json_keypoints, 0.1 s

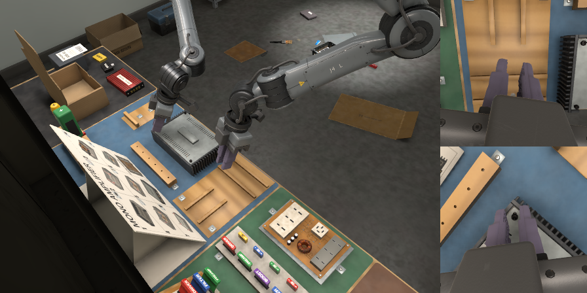R 303 -97 77, 32 -27 -91, -64 -77 0, 16. L 276 209 133, 34 -7 -94, -20 -98 0, 17. Base. Camera 645 677 868, -40 -53 -75, -74 66 -7
{"right": {"points": [264.8, -65.4, 185.9, 314.7, -83.6, 76.8, 291.7, -111.3, 76.9]}, "left": {"points": [235.8, 216.7, 245.3, 272.5, 190.4, 132.5, 279.8, 226.8, 132.6]}, "base": [0.0, 0.0, 0.000]}

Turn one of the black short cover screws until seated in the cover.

{"right": {"points": [269.2, -68.5, 177.9, 319.1, -86.6, 68.8, 296.1, -114.3, 68.9]}, "left": {"points": [236.1, 216.5, 245.3, 272.5, 190.3, 132.5, 279.9, 226.7, 132.6]}}
